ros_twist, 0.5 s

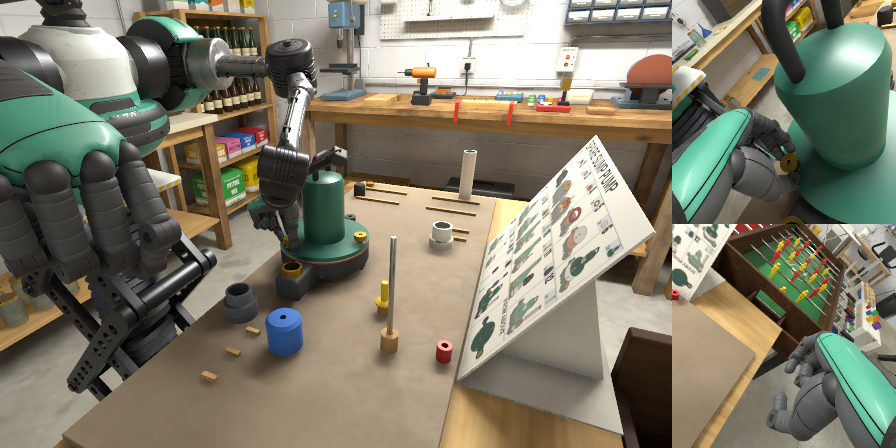R 536 -360 1124, 0 1 -100, 100 7 0, 14, tips 18 26 107, 17 68 108, 7 43 74, -10 41 66, -22 39 60. L 390 71 913, 2 18 -98, 82 -57 -8, 22, tips 14 -26 125, 24 -63 126, 6 -62 125, -9 -40 64, -21 -39 58. Base. Camera 753 -484 1254, -38 82 -43, 91 41 -3

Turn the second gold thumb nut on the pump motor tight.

right_twist: {linear: {x: 0.000, y: 0.000, z: 0.000}, angular: {x: 0.00, y: 0.00, z: 0.00}}
right_gripper: {position: 0.014}
right_thumb: {thumb_x: 0.000, thumb_y: 0.000, thumb_z: 0.000}
right_index: {index_x: 0.000, index_y: 0.000, index_z: 0.000}
right_middle: {middle_x: 0.000, middle_y: 0.000, middle_z: 0.000}
right_ring: {ring_x: 0.000, ring_y: 0.000, ring_z: 0.000}
right_little: {little_x: 0.000, little_y: 0.000, little_z: 0.000}
left_twist: {linear: {x: 0.000, y: -0.002, z: 0.001}, angular: {x: 0.00, y: 0.00, z: 0.89}}
left_gripper: {position: 0.001}
left_thumb: {thumb_x: 0.006, thumb_y: -0.046, thumb_z: -0.015}
left_index: {index_x: -0.004, index_y: 0.020, index_z: -0.007}
left_middle: {middle_x: -0.002, middle_y: 0.019, middle_z: -0.009}
left_ring: {ring_x: -0.001, ring_y: -0.001, ring_z: -0.003}
left_little: {little_x: -0.001, little_y: 0.000, little_z: -0.003}
cmd_vel: {linear: {x: 0.000, y: 0.000}, angular: {z: 0.000}}
